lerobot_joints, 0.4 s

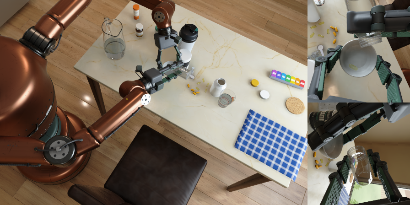R joints 101 -4 -69 52 -130 16 -71, 603 516 202, 39 89 -23, -14 30 94, 44. L joints -13 96 19 88 -61 63 -44, 562 534 148, 43 -30 -85, -58 -82 0, 82. Torso joints 247. Camera 781 -117 1209, -17 39 -91, 86 50 6
{"right_j1.pos": 100.6, "right_j2.pos": -4.4, "right_j3.pos": -69.1, "right_j4.pos": 51.8, "right_j5.pos": -130.1, "right_j6.pos": 16.1, "right_j7.pos": -71.0, "right_grip.pos": 32, "left_j1.pos": -13.0, "left_j2.pos": 96.4, "left_j3.pos": 19.5, "left_j4.pos": 88.0, "left_j5.pos": -61.4, "left_j6.pos": 63.3, "left_j7.pos": -44.4, "left_grip.pos": 60, "t1.pos": 247.0}

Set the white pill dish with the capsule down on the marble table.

{"right_j1.pos": 94.6, "right_j2.pos": -8.5, "right_j3.pos": -55.0, "right_j4.pos": 49.8, "right_j5.pos": -141.7, "right_j6.pos": 31.4, "right_j7.pos": -45.1, "right_grip.pos": 29, "left_j1.pos": -14.4, "left_j2.pos": 95.8, "left_j3.pos": 21.1, "left_j4.pos": 89.1, "left_j5.pos": -62.8, "left_j6.pos": 62.7, "left_j7.pos": -42.1, "left_grip.pos": 55, "t1.pos": 246.7}
